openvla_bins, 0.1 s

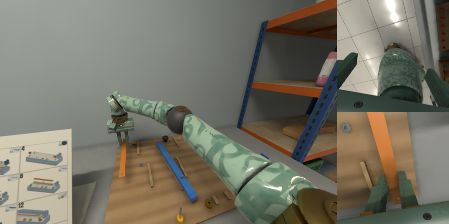R -219 152 555, -1 94 35, -95 10 -29, 19. L -368 413 -86, 5 95 30, 25 -31 92, 110. Base. Head -46 20. Camera 421, 0 -94 -35

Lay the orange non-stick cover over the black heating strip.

128 123 127 128 128 128 30 128 128 128 128 128 128 255 128 128 128 128 128
